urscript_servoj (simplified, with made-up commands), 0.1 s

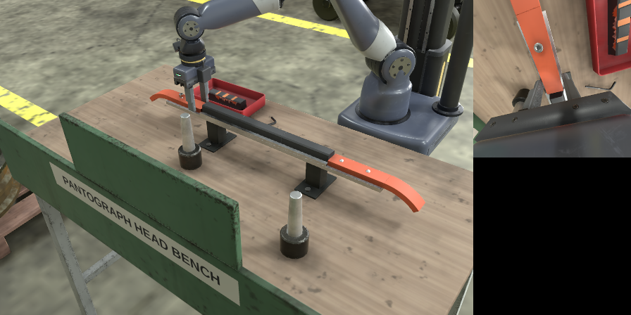R joints 37 46 56 0 79 53, 508 -339 104, -1 0 -100, -100 0 1, 40. Torso joints 443. Base. Camera 1292 498 744, -60 -54 -59, -64 76 -5
servoj([0.6489, 0.7948, 0.9780, 0.0002, 1.3743, 0.9177])
rq_move(161)
set_torso([0.443])
set_base([0.000, 0.000, 0.0000])

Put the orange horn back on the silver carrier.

servoj([0.6577, 0.7991, 0.9403, -0.0004, 1.4110, 0.9089])
rq_move(152)
set_base([0.000, 0.000, 0.0003])
